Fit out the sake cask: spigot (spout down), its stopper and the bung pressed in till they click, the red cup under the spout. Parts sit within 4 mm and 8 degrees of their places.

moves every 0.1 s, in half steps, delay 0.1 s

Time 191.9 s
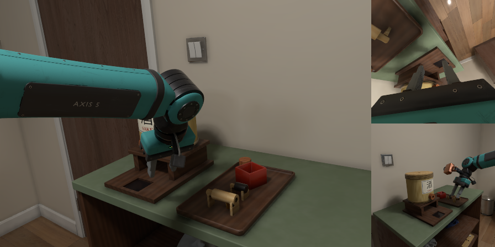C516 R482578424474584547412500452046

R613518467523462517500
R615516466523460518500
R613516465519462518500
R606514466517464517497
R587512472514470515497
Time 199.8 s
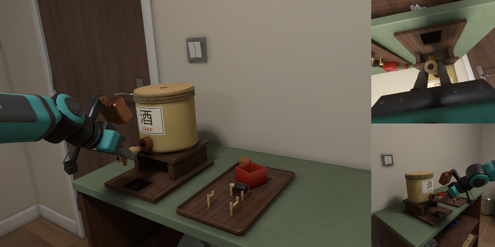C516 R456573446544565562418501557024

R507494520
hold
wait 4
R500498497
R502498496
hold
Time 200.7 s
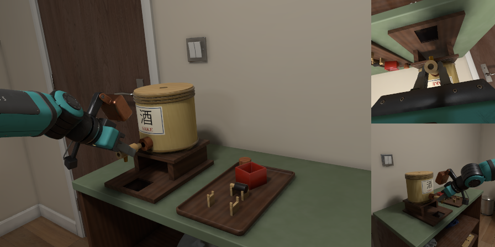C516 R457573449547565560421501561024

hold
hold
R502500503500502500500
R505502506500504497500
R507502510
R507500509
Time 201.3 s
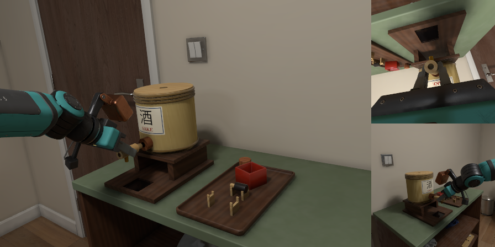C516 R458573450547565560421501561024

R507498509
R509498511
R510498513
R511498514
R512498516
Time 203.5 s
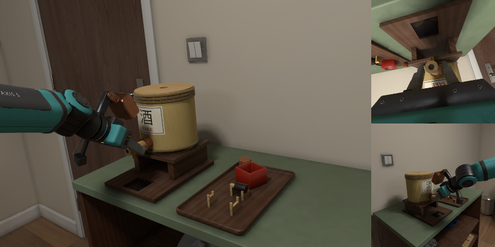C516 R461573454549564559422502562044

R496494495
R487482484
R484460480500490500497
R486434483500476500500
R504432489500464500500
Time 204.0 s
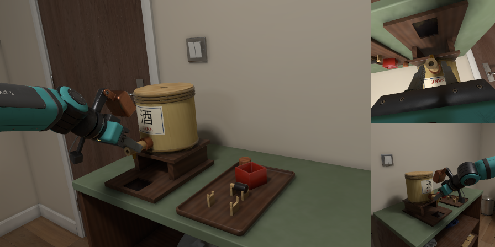C516 R459570452547564560420502560041

R530448493500460500500
R549470492501462502500
R561484491501464502500
R567492487502464499497
R571498482502464499500
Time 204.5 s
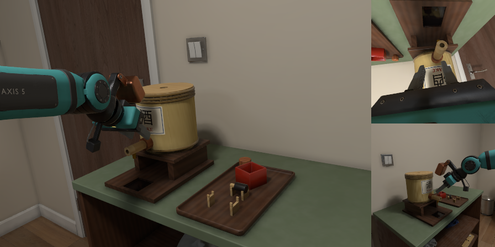C516 R468562450527565571406501535038

R574504476502466499500
R578510473502464499500
R584518472502458499500
R589524469502450500500
R600528465502442500500
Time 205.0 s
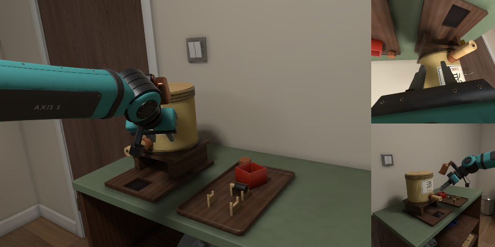C516 R485565445506565576400501507038

R607534460502436500500
R612540457500430502500
R613544453500426502500
R614546449500424502500
R613548447499424502500
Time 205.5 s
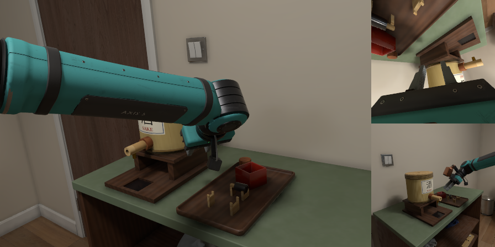C516 R507573437470564570408501460038

R607548449499428502500
R598546452499432502500
R577538461497444500500
R555528471497458500500
R530516482497476500500
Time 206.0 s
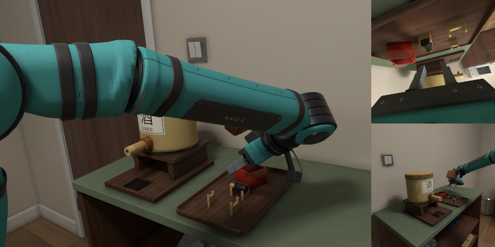C516 R527582428442564551434501425038

hold
hold
hold
hold
hold
hold
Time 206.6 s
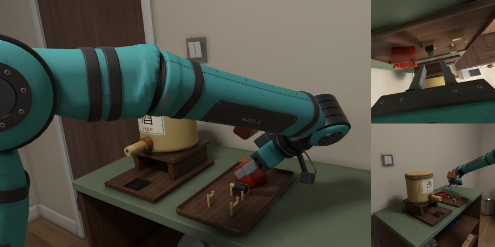C516 R529583427440564548438500422038

R498498501
hold
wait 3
R493508501500498500500
R488520504
R485536507
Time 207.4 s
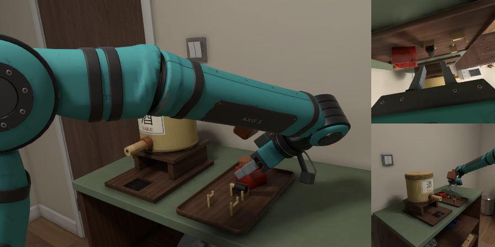C516 R529584427440564547438500421038

R483544508
R487544505
R491536502
hold
R496508498
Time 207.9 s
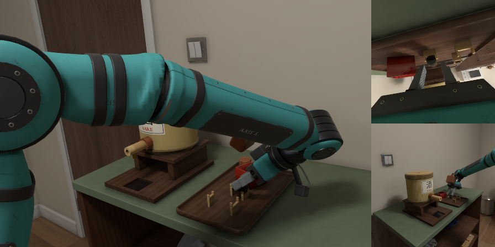C516 R526592429439564547439500421038

hold
hold
R499498498500500500462
hold
hold
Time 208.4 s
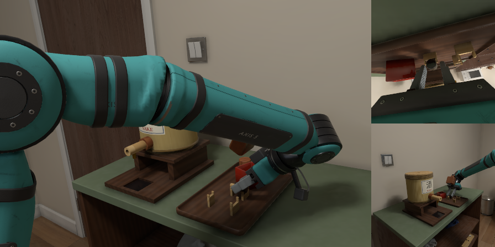C516 R526593429439564547439500421023

hold
R497496500
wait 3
R499480498
R494462499502502499500
R474444500502514499500
R448438502500528500500
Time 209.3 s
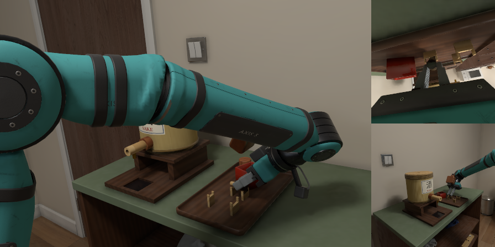C516 R526590429440564547438500421020

R414452505500548500500
R389470508500564500500
R374486508501574499500
R369490509501578498500
R369488510501578498500
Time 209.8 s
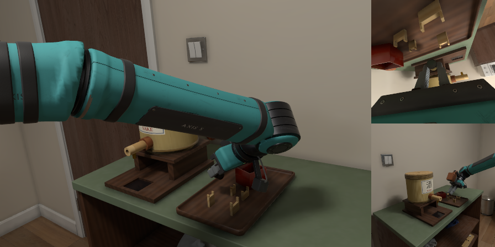C516 R507583431461564566413499450020

R369484511501578498500
R375480509500574500500
R380478509500570500500
R396478508500560500500
R412478507502550498500
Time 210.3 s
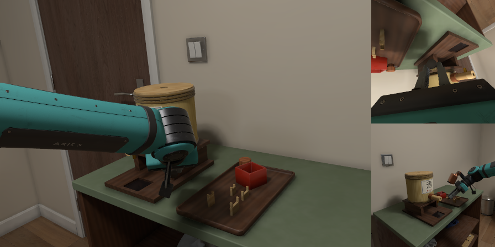C516 R484580433497565576400499496020

R426480506502542498500
R432480506502538498500
R436480506502534500500
R440480506502530500500
R443482506502530501500
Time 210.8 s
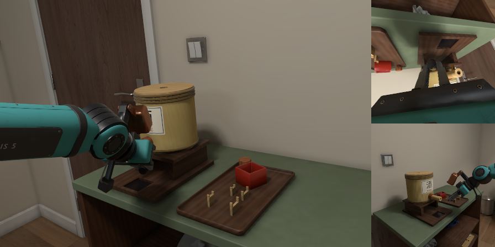C516 R468577435521565573404501528020

R445482506503528501500
R445482506501530502500
R443480509500532500500
R442476512500534500500
R448474517502534499500
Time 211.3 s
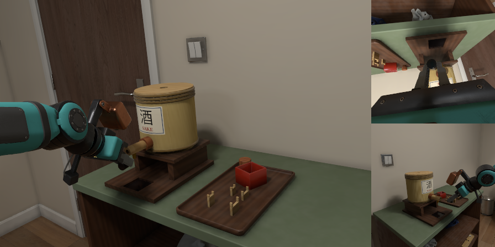C516 R456574436536565567412500547020

R470480523502526499500
R493488529
R507494522
hold
hold
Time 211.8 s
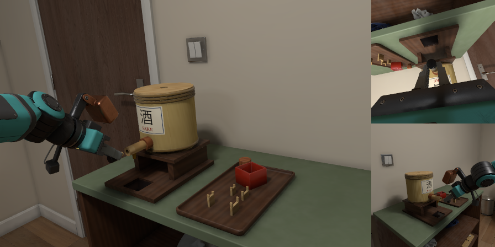C516 R451571441547565560421500561020

hold
R499498498
hold
R500498500500502500500
R505498504
R508498507498502501500
R509498508
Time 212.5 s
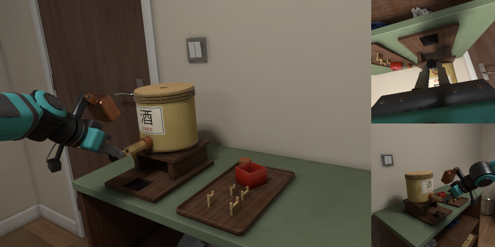C516 R451571442547565560421500562020

R507498509
R507496509
R510498513
R511498514
R514498517
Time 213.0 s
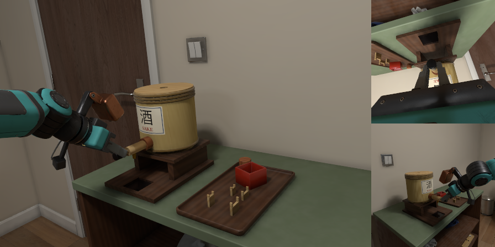C516 R453571445547565559421500562020

R514498517
R511496511
hold
R501496502
R496496495
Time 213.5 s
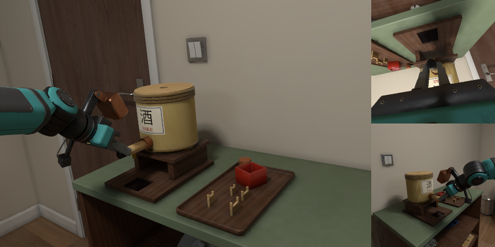C516 R455571447547566559421500562020

R495496494
hold
hold
R495496494501500502519
hold
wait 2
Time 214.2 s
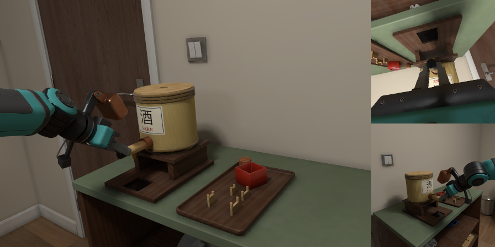C516 R455571447547565560421500562020

hold
hold
R499498496
R493488488
R490474477
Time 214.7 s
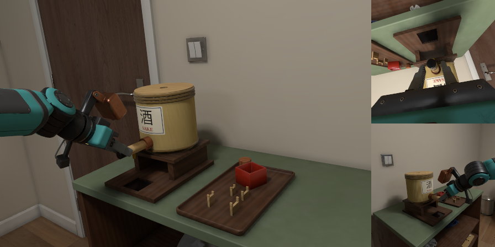C516 R454570446547565560421500562039

R505456468498496501500
R532448467498492501503
R571454477497488502500
R603466490495484504500
R624486501494482502500
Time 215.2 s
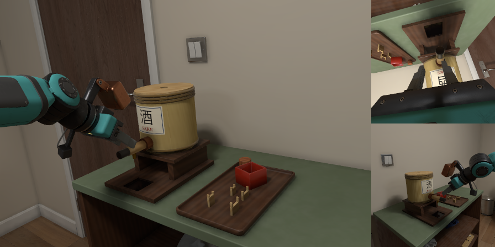C516 R462562441542567561418500557042

R633502505494480502504
R631518507494480502500
R629532508495480503500
R625542513495480503500
R623548518494480501503
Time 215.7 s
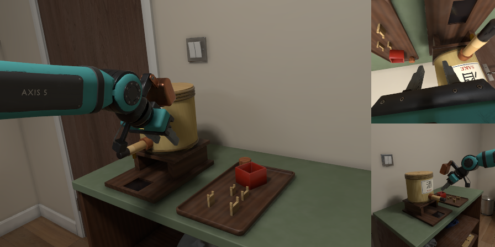C516 R487566442532571563411499546046

R621548527492476502500
R618546536492472502500
R616542544490468502500
R615540551488466502503
R613536556488464502500
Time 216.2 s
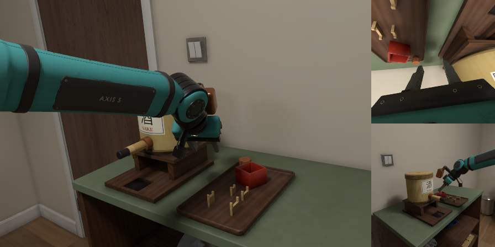C516 R514576451517576563403500526052

R609532560488464503500
R600526559488466502500
R589522553490468502500
R569516543492474499500
R548510531494482500500
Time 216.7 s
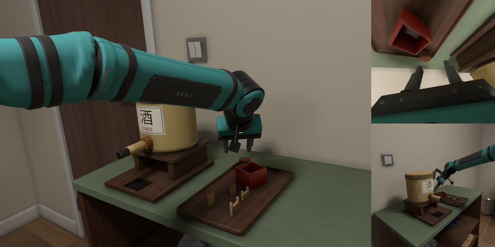C516 R533582461502581559400500504052

R524504516496490500500
R510500506
hold
hold
hold
R498510504
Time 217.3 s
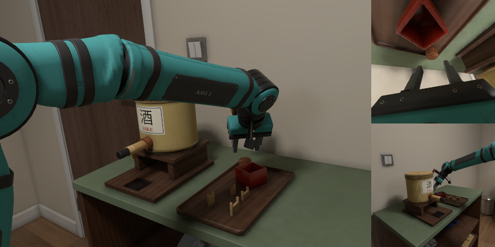C516 R538583465498582557400499497052

R498524508
R498540512
R498550512500498498500
R496546508
R496536504
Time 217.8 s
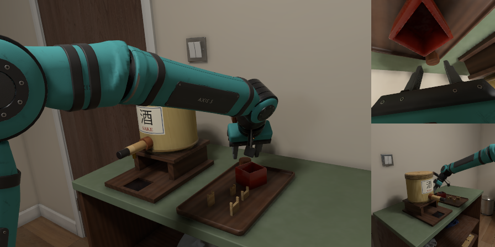C516 R538591467498582557400500497052

R496520500
R498508500
hold
hold
R498498498500500500460
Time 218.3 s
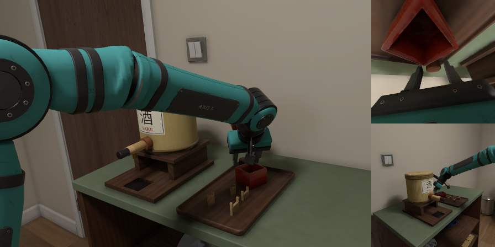C516 R538594467498582557400500497052

R498498498500500500460
R498498498500502500460
R498496500500502500466
hold
hold
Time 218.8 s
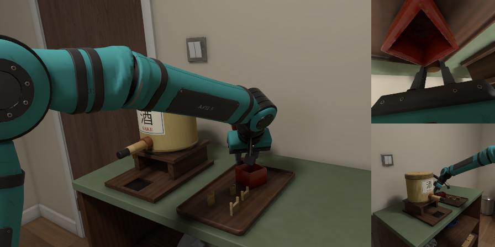C516 R538594467499582557400500497034

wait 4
R498496498
hold
hold
R498482498
R496464498
R496436498
R494414496
R490394496
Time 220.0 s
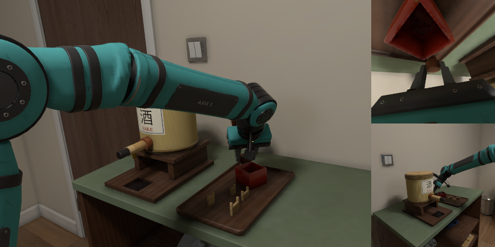C516 R537588467499582557400500497034

R484380496
R478372495
R472368495
R466368497
R460370501
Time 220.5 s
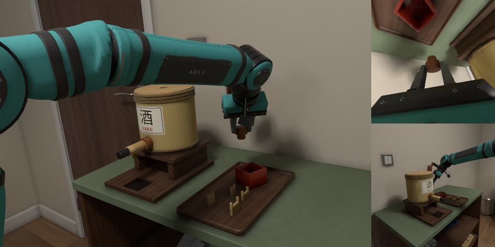C516 R534564466499582557400500497034

R452374505
R444376509
R432382512
R422390518
R409404522
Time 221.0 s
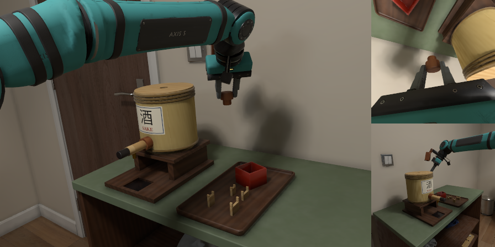C516 R525541468499582557400500498034

R401414528
R391428531
R383444537
R377462541
R377474541
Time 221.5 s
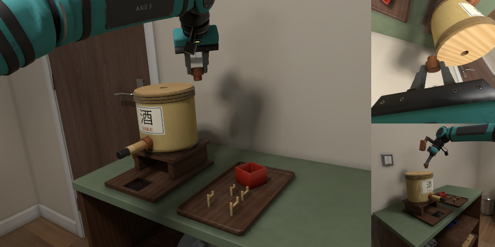C516 R505524474499582557400500498034

R387494538
R403512534
R436526523
R464530511
R486522502
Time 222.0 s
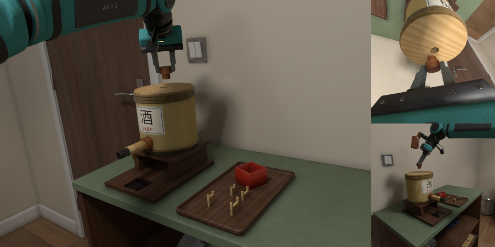C516 R483525482499582557400501498034

hold
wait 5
R500498498
hold
hold
R498502496
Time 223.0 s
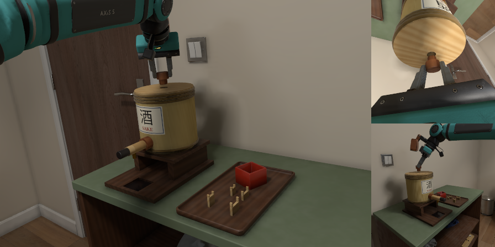C516 R482527482499582557400500497034

R498506496502498498500
R498508496
R498510496
R498510498
R498512498
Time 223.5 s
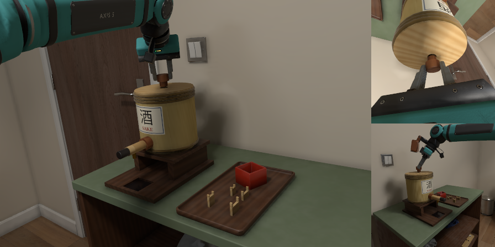C516 R482529482499582558400501497034

R498516498
R498520498
R498526498
R500524498
R500522498
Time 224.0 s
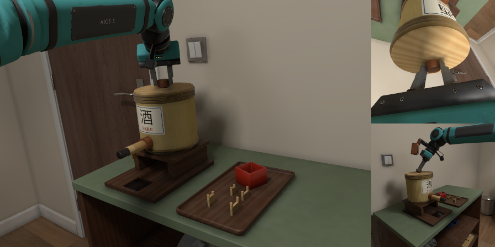C516 R482533482499581558400501497034

R498522496
R498524498
R500520496
R500512498
R500502498
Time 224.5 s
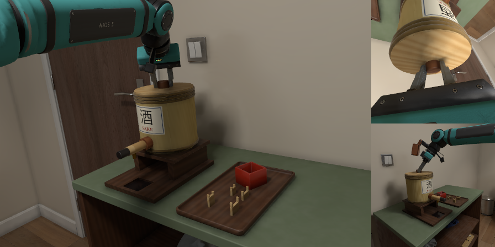C516 R482534482499580560400501497034

R500494498
R498488498
hold
hold
hold
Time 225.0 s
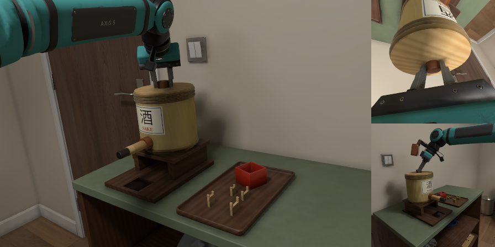C516 R482534482499582557400501497034

R500486496502500500520
hold
hold
R498498500
R498490498
R498474492
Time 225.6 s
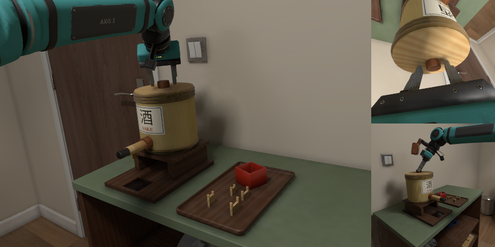C516 R482533482499581558400501497054

R509456476502506500500
R526446453504514500503
R550458429506524498505
R572480410508532498500
R589506401510540498503
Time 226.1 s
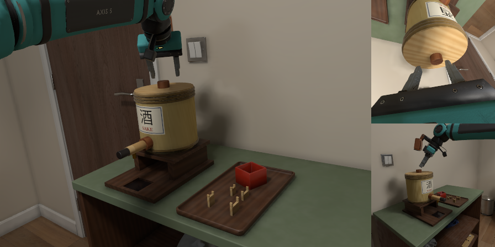C516 R487525474504580560400501505059

R599526402510546499500
R600542408512550496503
R600558418511550496500
R592578435511550495504
R586596454509548495500
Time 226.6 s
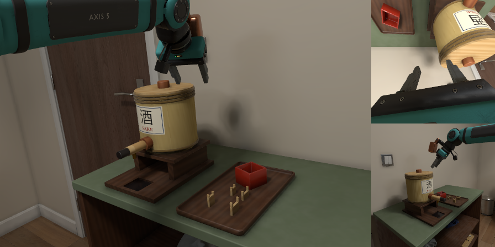C516 R505531457522576562406500534065

R576614469508548494503
R565624473509548491500
R554630469508548490504
R545630463509548491500
R538628458508548491503
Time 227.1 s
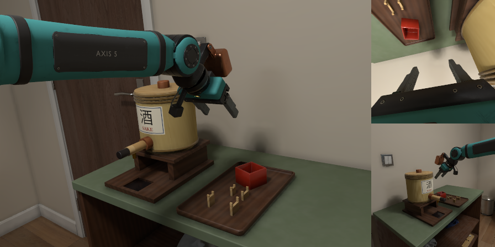C516 R521554449545570555423500563076

R532620456507544490500
R525602461505538491500
R518578468505528494500
R511550478504520495500
R504526486
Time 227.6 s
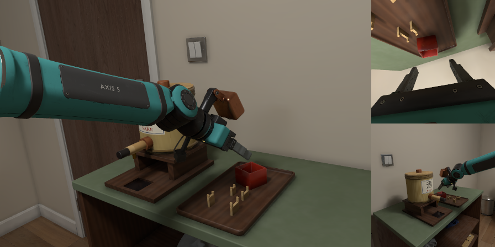C516 R528577441563565542445500583079

hold
hold
hold
hold
R501512503
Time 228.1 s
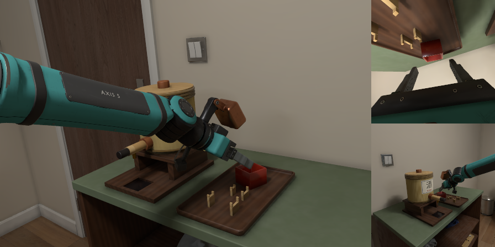C516 R529581440566564540449500586079

R504526505
R509544508499502502500
R513550510
R516546512500502500500
R518540513
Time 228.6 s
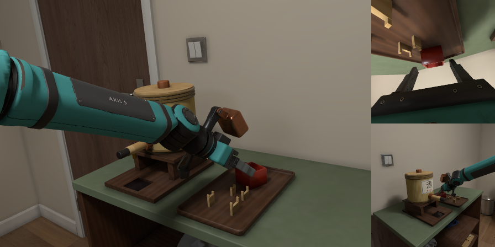C516 R531588441566564539449500586079

R517530510
R516524509
hold
hold
hold
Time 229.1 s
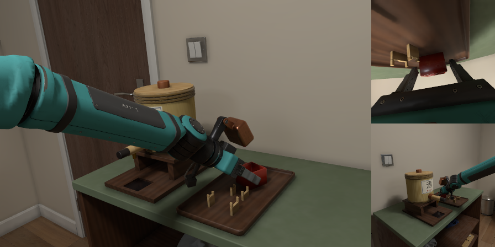C516 R534594443566564539449500586079

R498498499
R498498499500500500460
R498498499500500500460
R498496499500500500460
R499496497500500500490
R498496499500500500490
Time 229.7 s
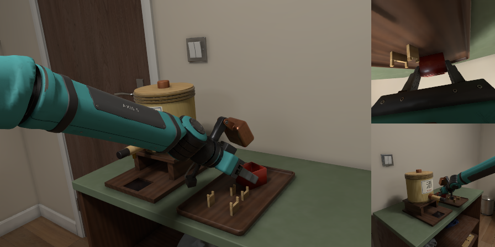C516 R534594444566564539449500586059

R498498499500500500490
hold
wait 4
R499482497
R495464497
R483442493500498500500
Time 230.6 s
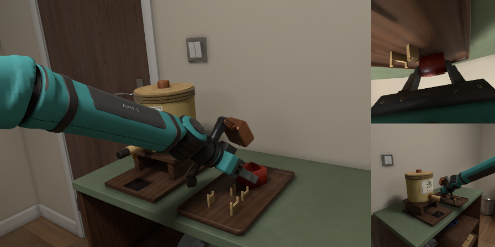C516 R535594444566564538449500586059

R463432488500496500500
R430442477500490500500
R403462468500486500500
R382478463501484498500
R373488464500484500500
